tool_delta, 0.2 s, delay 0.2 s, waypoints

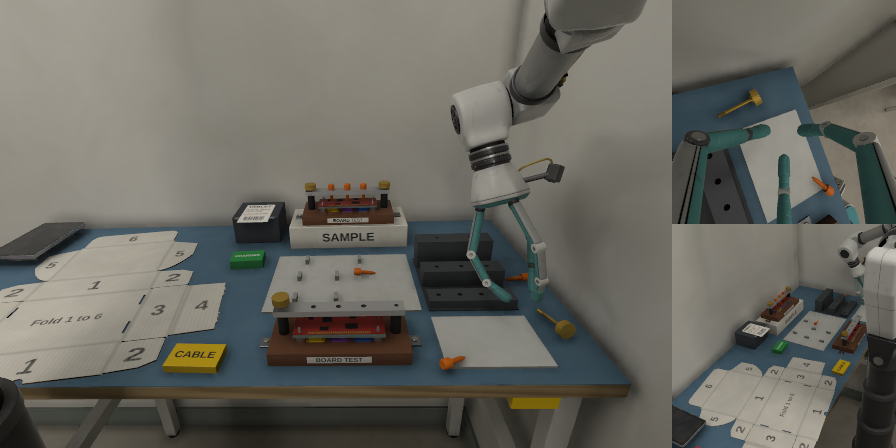R 283 349 497, 22 89 -39, -77 -9 -63, 39, tips 0 -26 200, 22 13 200, -22 13 200. Base. Camera 435, -2 41 91, 100 4 0

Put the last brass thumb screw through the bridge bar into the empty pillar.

R532446537508504518501t500500500i500500500m500500500 B500500500
